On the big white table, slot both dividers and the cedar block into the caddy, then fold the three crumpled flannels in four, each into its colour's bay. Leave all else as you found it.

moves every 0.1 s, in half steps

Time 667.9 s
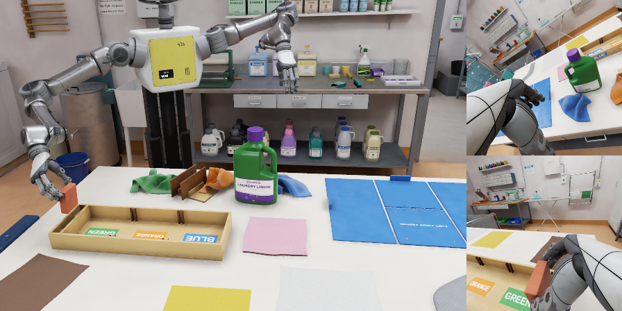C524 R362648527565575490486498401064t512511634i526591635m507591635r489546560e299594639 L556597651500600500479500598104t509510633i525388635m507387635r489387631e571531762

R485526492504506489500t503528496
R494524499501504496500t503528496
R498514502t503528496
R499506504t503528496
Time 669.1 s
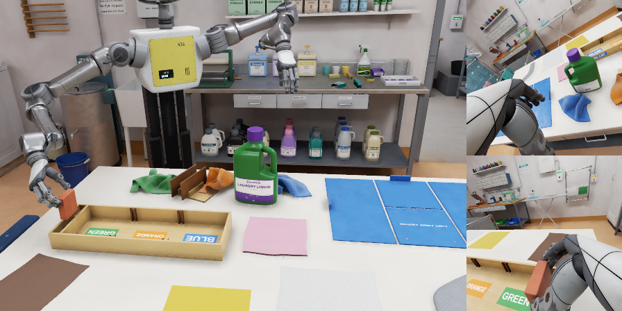C524 R361653527567573489484500401064t512510634i525591635m506591635r489546560e300597639 L556597651500600500479500598104t509510633i525388635m507387635r489387631e571531762

Rt502528496
Rt502528496
R500498502500500498500t502528496
R500500502499498496500t502528496
R498502502497498496500t502528496
R496502503495498497500t502528496
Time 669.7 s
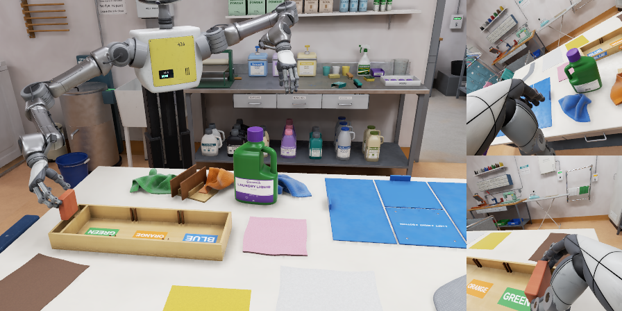C524 R361653526569572489485500401064t512510634i525591635m506591635r489546560e300597638 L556597651500600500479500598104t509510633i525388635m507387635r489387631e571531762

R497504505497498496500t502528496
R499504504t502528496
R500508502500500498500t502528496
R500516502t501528496
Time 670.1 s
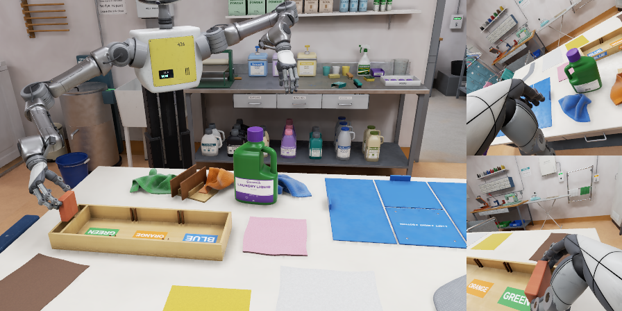C524 R360655527570570489486499401064t512510634i525591635m506591635r489546560e300597638 L556597651500600500479500598104t509510633i525388635m507387635r489387631e571531762

R500522502t501528496
R501530504t501528496
R501536504t501528496
R498540502t501528496
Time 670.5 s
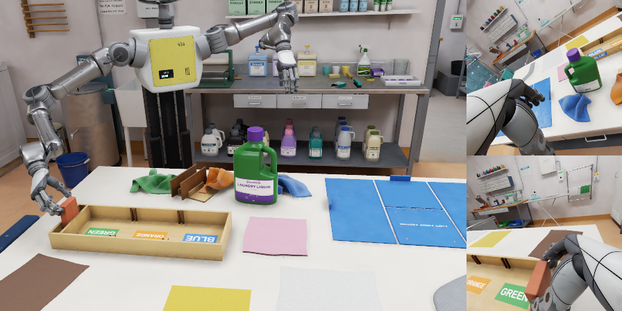C524 R360661527571570489486499401064t512511634i525591635m506591635r489546560e302600638 L556597651500600500479500598104t509510633i525388635m507387635r489387631e571531762

R500542502t501528496
R501540504t501528496
R499530504t501528496i499484499
R499518504t501528496
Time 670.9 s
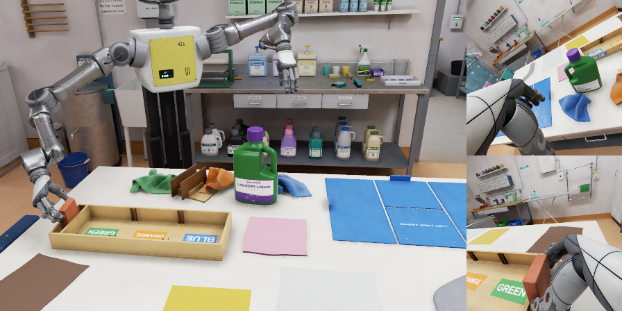C524 R360667526571570489485499401065t512510634i525592635m506591635r489546560e304602637 L556597651500600500479500598104t509510633i525388635m507387635r489387631e571531761

R501510504t501528496
Rt501528496
Rt501528496
Rt500521498i499488500m500490499
Rt500507500i500496500m500496500
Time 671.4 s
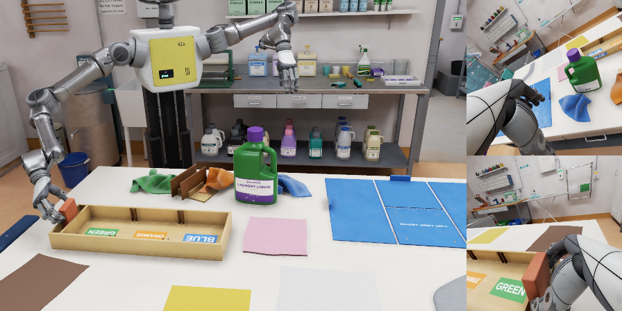C524 R360668527571570489485500401065t512510634i526592636m507591635r489546560e304603637 L556597651500600500479500598104t509510633i525388635m507387635r489387631e571531762

Rt500499500i500501500m500501500
hold
Rt500499500
R501498504498500500500i499500500m500501500
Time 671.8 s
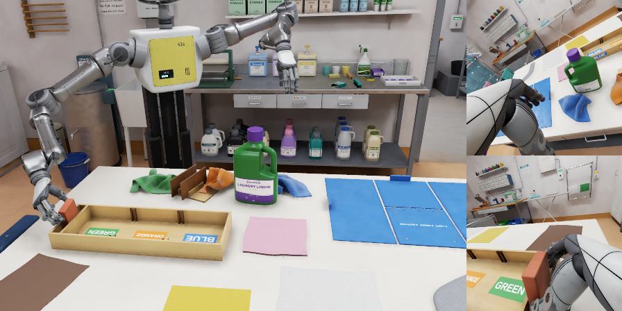C524 R360669526570570489485499401070t512508634i526594635m507593635r489546560e305603637 L556597650500600500479500598104t509510633i525388635m507387635r489387631e571531762

R501496504t500498500i500502500m500503500
Rt499497500i500504500m500504500
hold
R500496502i500501500m500501500
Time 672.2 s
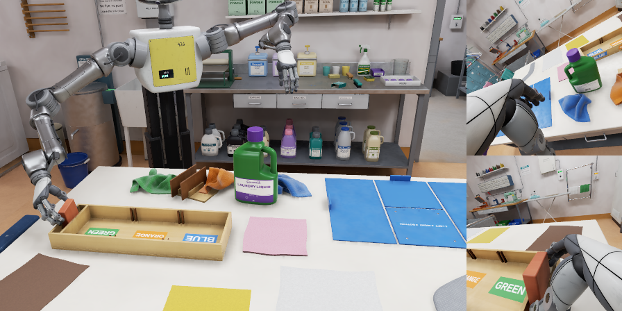C524 R360669527570570489485499401076t511505634i526598635m507597635r489546560e305603637 L556597651500600500479500598104t509510633i525388635m507387635r489387631e571531762

R502494502
R503494504
hold
R501496504
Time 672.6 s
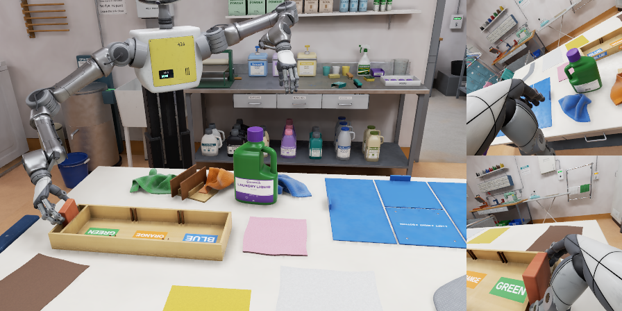C524 R361668527570570489485499401076t511505634i526598635m507597635r489546560e304603637 L556597651500600500479500598104t509510633i525388635m507387635r489387631e571531762

R501494504
R502490502
R502484502
R502476500
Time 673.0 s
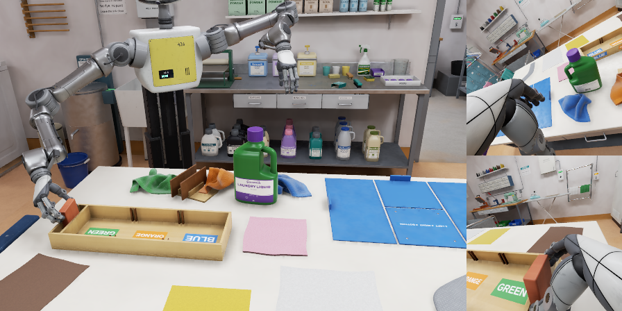C524 R361666527570570489485499401076t511505634i526598635m507597635r489546560e304603637 L556597651500600500479500598104t509510633i525388635m507387635r489387631e571531762

R502472500
R504472499
R504478501
hold
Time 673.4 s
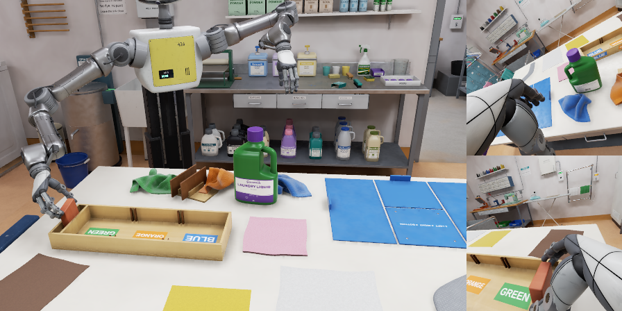C524 R362662526570570489485499401076t511505634i526598635m507597635r489546560e303602638 L556597651500600500479500598104t509510633i525388635m507387635r489387631e571531762

R500494502
hold
Ri500499500
Ri500498500
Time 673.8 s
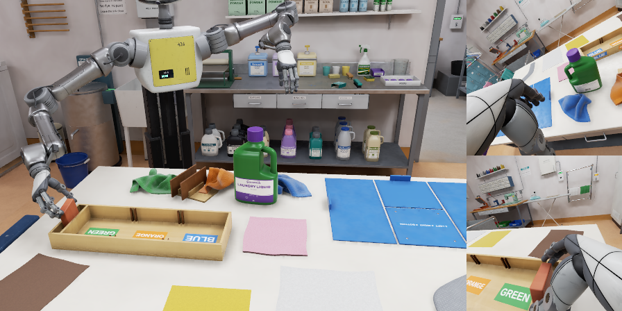C524 R361661526570570489485499401076t511505634i526597635m507597635r489546560e303601638 L556597651500600500479500598104t509510633i525388635m507387635r489387631e571531762

R500498502504500499500e502486488
R500498502508498499500
R498500500514498500500
R498502498518498499500
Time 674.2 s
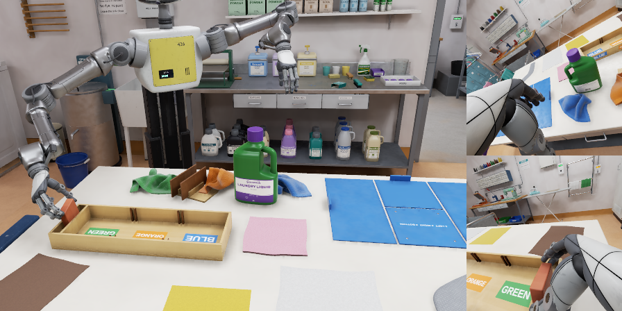C524 R361662526571570493486504401076t511505634i526597635m507597635r489546560e303597635 L556597651500600500479500598104t509510633i525388635m507387635r489387631e571531762

R499500496520496499500
R500500498520496499500
R500500500516498499500i500499500
R500500502510498500500m500499500
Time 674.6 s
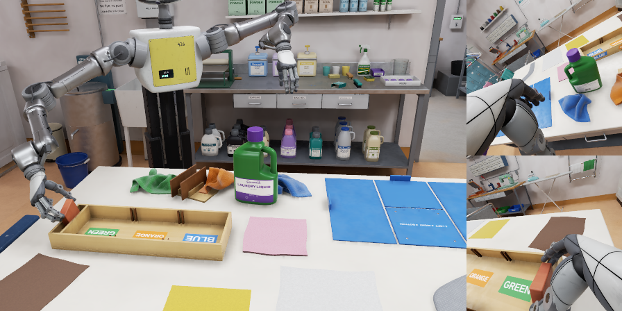C524 R361662525572569505488519402076t511505634i526597635m507597635r489546560e306595630 L556597650500600500479500598104t509510633i525388635m507387635r489387631e571531762

R500498502506498501500
hold
R501498504500500500500
Rt500501500m500498500r500497511
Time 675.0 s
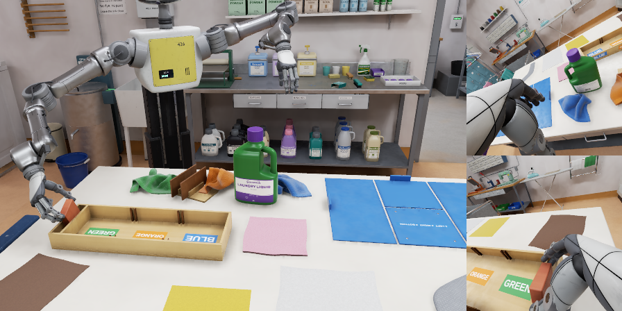C524 R361663525572569506489520403076t511505634i526597635m507597635r489546560e307595629 L556597651500600500479500598104t509510633i525388635m507387635r489387631e571531762

Rt501504500m500495500
Rm500499500
Rt501504500m500501500
R500496502t501504500r500500501
Rt501504500
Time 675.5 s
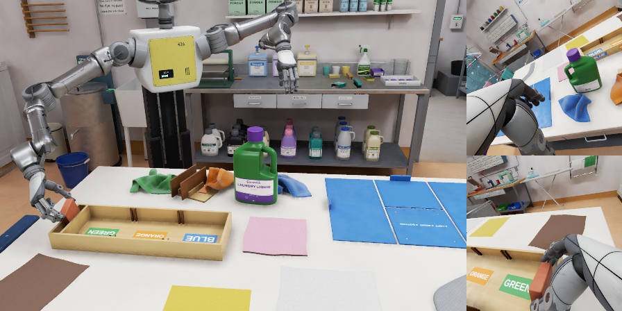C524 R361663525572569506489520403071t512509634i526596635m507596635r489543571e307595629 L556597651500600500479500598104t509510633i525388635m507387635r489387631e571531762

Rt500499500
Rt500507500i499495501m500496500r500500499
Rt501516499i499490500m500491499r500500497
Rt501524497i499487500m500488498
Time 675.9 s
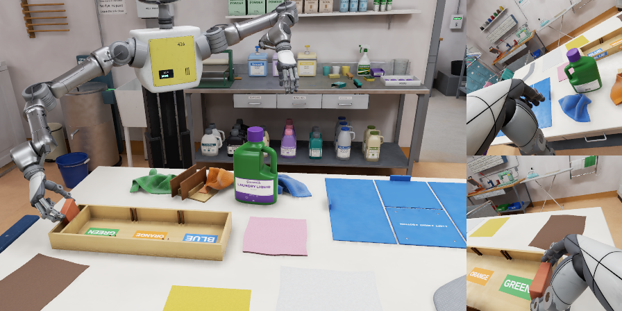C524 R361662525572569506489520403068t512511634i526596636m507595635r489543571e307595629 L556597651500600500479500598104t509510633i525388635m507387635r489387631e571531762

Rt501523497r500500497
Rt501524497i499487500m500489499r500500497
Rt501524497r500500497
Rt501524497r500500497
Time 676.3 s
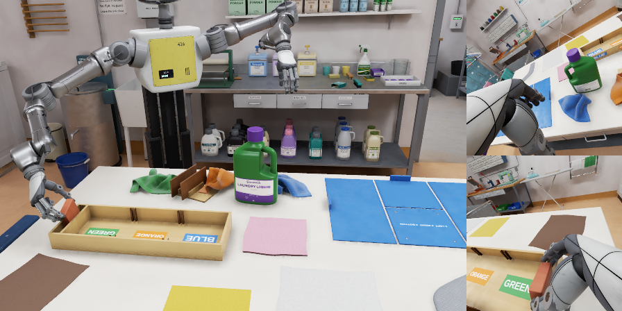C524 R361662525572569506489520403066t512512634i526594636m507593635r489543565e307595629 L556597651500600500479500598104t509510633i525388635m507387635r489387631e571531762

Rt501524496i499487499r500501497
Rt501524497r500501497
R501496504498500500500t501524497r500501497
R501494506494502501500t501524497
R499492506488502502500t501524497r500501498
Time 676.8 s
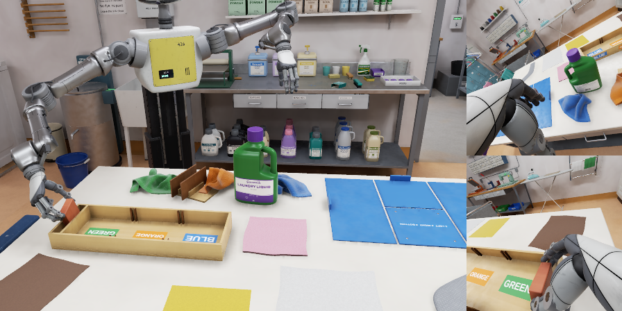C524 R361662525572570505488519402066t512512634i526594635m507593635r489545562e306595630 L556597651500600500479500598104t509510633i525388635m507387635r489387631e571531762

R501490506482502503500t501524497
R501488508480502503500t501524497r500502499
R504488510478504504500t501524497
R504490510478504504500t501524497
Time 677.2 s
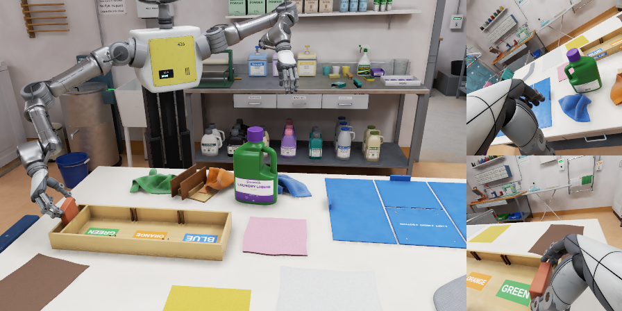C524 R361661526570571496487507401066t512512634i526594635m507593635r489546560e303595634 L556597651500600500479500598104t509510633i525388635m507387635r489387631e571531762

R506490509478502504500t501524497
R506490509480502501500t501524497
R503490508480504501500t501524497
R501494508484502501500t501524497
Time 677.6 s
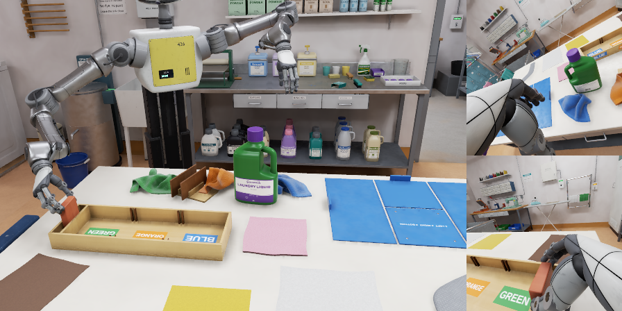C524 R362659527568572482484491402066t512512634i526594635m507593635r489547560e302605642 L556597651500600500479500598104t509510633i525388635m507387635r489387631e571531762

R501496506490502502500t501524497
Rt501524497
R500498502t501524497
Rt501524497
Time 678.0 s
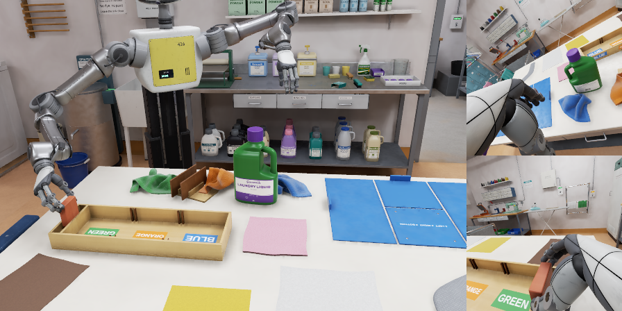C524 R362658527567571479484486402066t512512634i526594635m507593635r489547560e303609644 L556597651500600500479500598104t509510633i525388635m507387635r489387631e571531762

Rt501524497
R499498504498500500500t501524497
R498498502496498501500t501524497
R498502502496498501500t501524497
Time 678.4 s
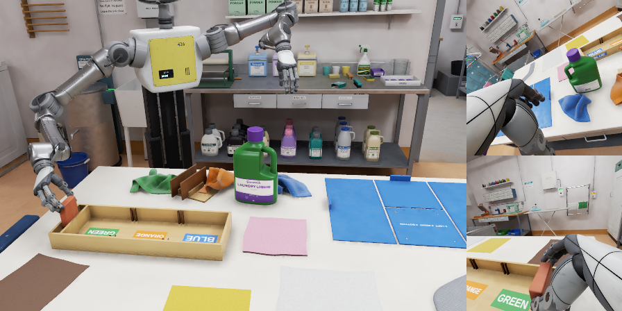C524 R362659527567571478484485402066t512512634i526594635m507593635r489547560e303609644 L556597651500600500479500598104t509510633i525388635m507387635r489387631e571531762

R498502500t501524497
R498504502498500500500t501524497m499489498
R500506502t501524497
R501512504t501524497
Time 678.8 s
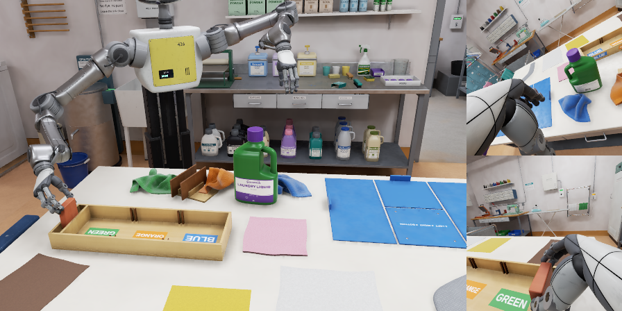C524 R362660527567571478485484403066t512511634i526594635m507593635r489547560e304610644 L556597651500600500479500598104t509510633i525388635m507387635r489387631e571531762

R501518504t501524497
R500522502t501524497
R500524502t501524497
R500522502t501524497
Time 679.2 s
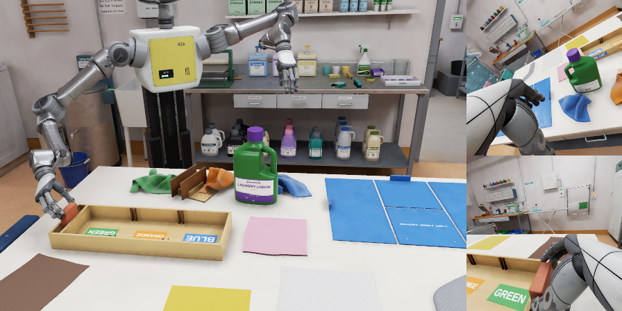C524 R362666527567571478485484403066t512511634i526594635m506593635r489547560e305612644 L556597651500600500479500598104t509510633i525388635m507387635r489387631e571531762

R498516502t500524497
R498510502t500524497
Rt500524497
Rt500524497
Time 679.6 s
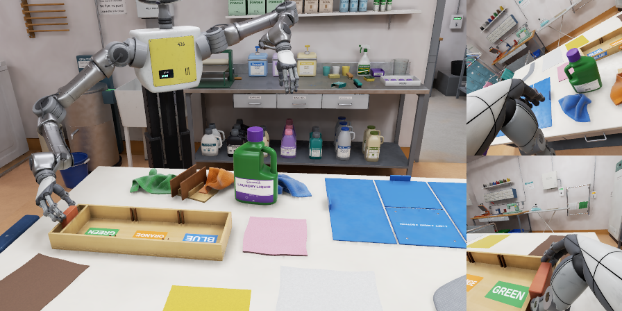C524 R362668527567571478485484403066t512511634i526594635m506593635r489547560e306613644 L556597651500600500479500598104t509510633i525388635m507387635r489387631e571531762

R500498502t500524497
Rt500524497
Rt500518498i500491500m500492499
Rt500506500i500497500m500497500
Rt500499500i500501500m500501500
hold
Ri500501500m500501500
Rt500499500i500501500m500501500
Rt500497500i500503500m500503500
Rt499492500i500507500m500507500r500499503
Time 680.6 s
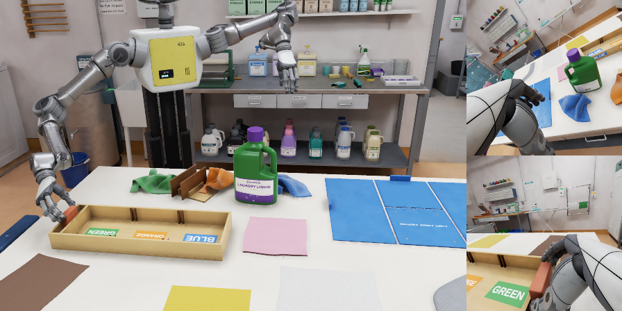C524 R361668527567571478485484403071t512509634i526597635m507595635r489547560e306613644 L556597651500600500479500598104t509510633i525388635m507387635r489387631e571531762

Ri500505500m500506500r500499506
Rt499496500i500502500m500503500
Ri500498500m500499500r500499506
Rm500499500r500499505
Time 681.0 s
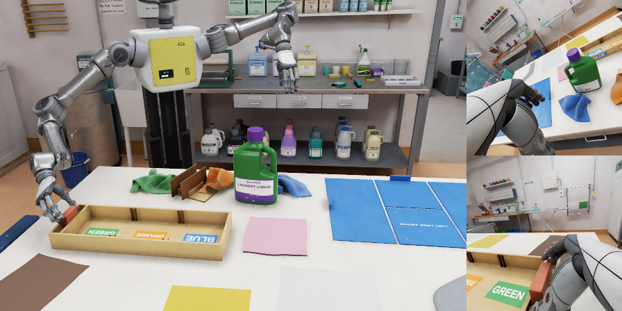C524 R361668527567571478485484403082t511502634i526601635m507601635r489545567e306613644 L556597651500600500479500598104t509510633i525388635m507387635r489387631e571531762

Rr500498504
R500494502r500499503
R500488502
R501472504
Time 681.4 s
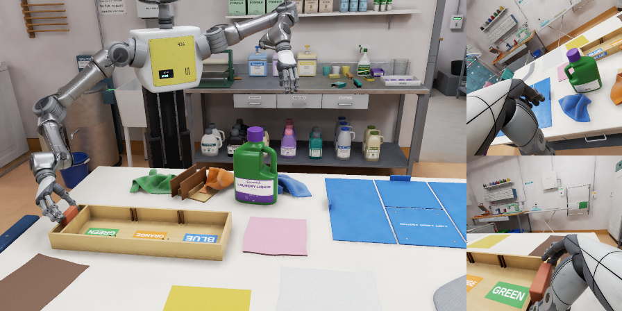C524 R362667527567571478485484403081t511502634i526600635m507600635r489544571e306613644 L556597651500600500479500598104t509510633i525388635m507387635r489387631e571531762

R503456504
R507440507498498502500
R516436514499494506500i500498500m500498500
R536448524496488511500t501504500i500494500m500495500
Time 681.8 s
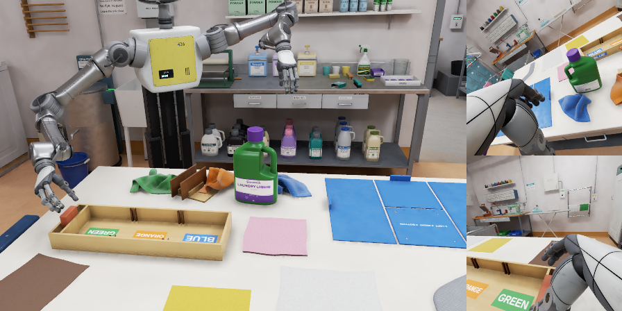C524 R363657528565572478486483402081t511502634i526600635m507600635r489544571e303609645 L556597651500600500479500598104t509510633i525388635m507387635r489387631e571531762

R556464535495482517500t501507500i500491500m500492500
R575482549493478521500t502510500i500489500m500490500e499496496
R584488553492474526500t502510500i500489500m500489500
R588492556492472526500t502510500i500489500m500489500
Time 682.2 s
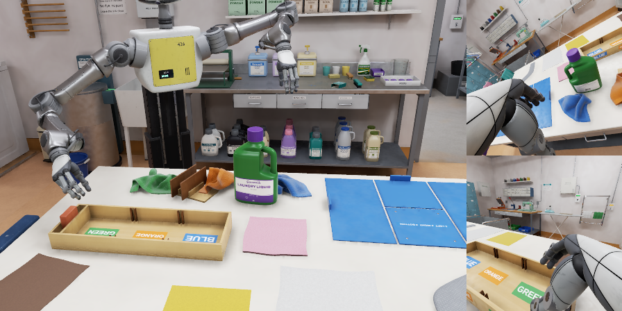C524 R377652536557581483504478403060t512512634i526588635m507589635r489544571e302608645 L556597651500600500479500598104t509510633i525388635m507387635r489387631e571531762

R588492556492472526500t502510500i500489500m500489500
R588492556492472526500t502509500i500495500m500490500
R588494556492474526500t501509500i500495500m500495500
R588494556492474526500t500503500i500496500m500496500
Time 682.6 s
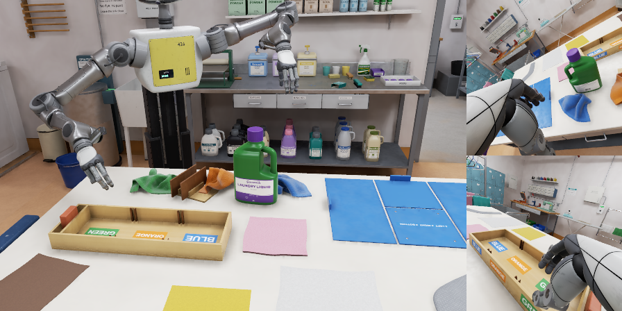C524 R394652548543590488526475407038t514523634i526578635m507576635r489544571e305609642 L556597651500600500479500598104t509510633i525388635m507387635r489387631e571531762

R589494558492472526500t500503500
R588492556492472528500i499499500m500497500
R588492556492472528500t501509498i499496499m500495498r500500498
R589494558492472526500t500501500i499500500m501500500r500499500
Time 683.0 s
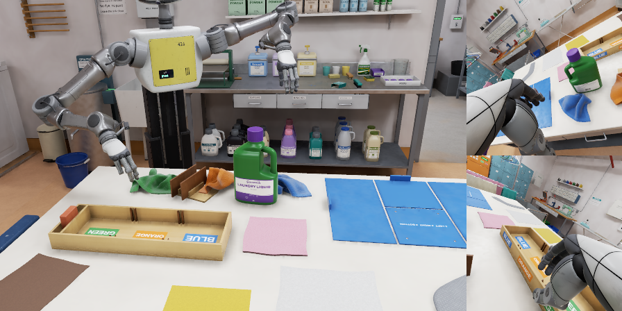C524 R412651559527596489548477416030t515527634i525574635m507573635r489544571e312610634 L556597651500600500479500598104t509510633i525388635m507387635r489387631e571531762

R587494559492472526500m500502500
R586494557492474526500i501502501m500503501r500500501e560502444
R586494557492474526500i501501500
R589498558492474526500
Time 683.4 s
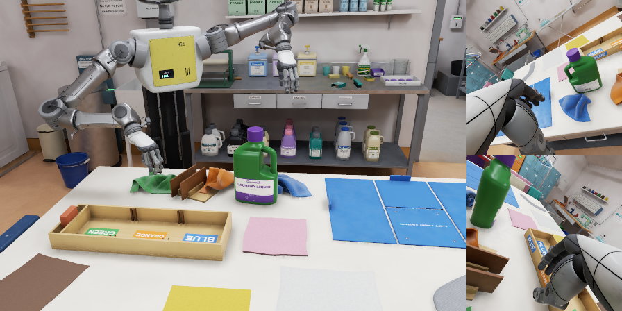C524 R430650571510599486567483428032t515527634i526575636m507575635r489543571e323611623 L556597651500600500479500598104t509510633i525388635m507387635r489387631e571531762

R589502558494474525500
R589514558494476523500
R589522558493478521500
R584530557495480519500
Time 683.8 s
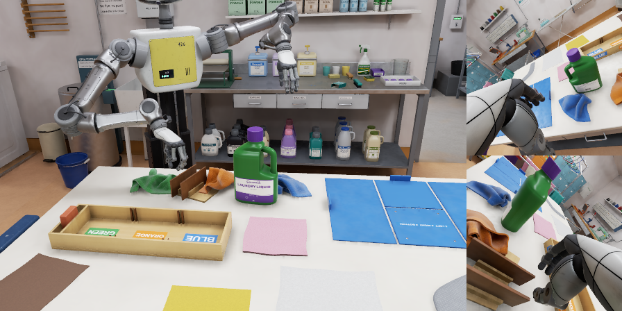C524 R448653582496598482580492441032t515526634i526575635m507575635r489543571e342616615 L556597651500600500479500598104t509510633i525388635m507387635r489387631e571531762

R577532552495482517500e592520479
R557526541496486513500
R537518528497490509500
R517508515
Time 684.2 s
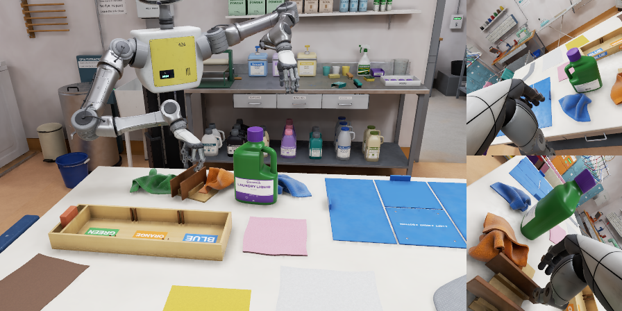C524 R461659590488597478586499450032t515526634i526575635m507575635r489543571e357619612 L557597651500600500479500598104t509510633i525388635m507387635r489387631e571531762

hold
hold
hold
R498498500500500500500
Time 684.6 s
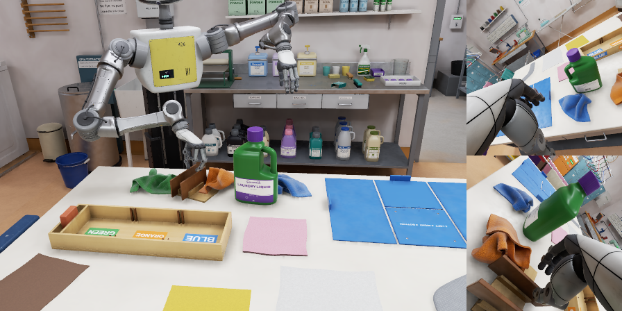C524 R462659591488597478587500450032t515526634i526575635m507575635r489543571e358620612 L556597651500600500479500598104t509510633i525388635m507387635r489387631e571531762

R498498500
R498504500
R496516501
R496532501
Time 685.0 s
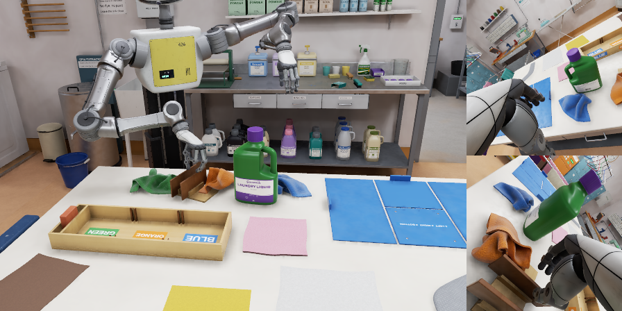C524 R462661591487597478587500450032t515526634i526575635m507575635r489543571e358620613 L556597651500600500479500598104t509510633i525388635m507387635r489387631e571531762

R498548500500502500500
R498552500
R498540500
R498524500
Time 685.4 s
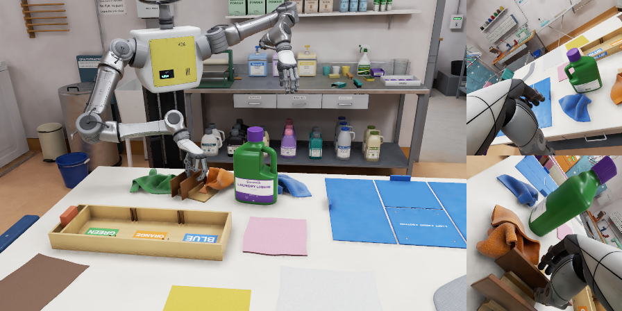C524 R462669591487597478586500450032t515526634i526575635m507575635r489543571e358624616 L556597651500600500479500598104t509510633i525388635m507387635r489387631e571531762

R498510500
hold
hold
Rt501504500i500497500m500496500
Rt501505500i500496500m500495500
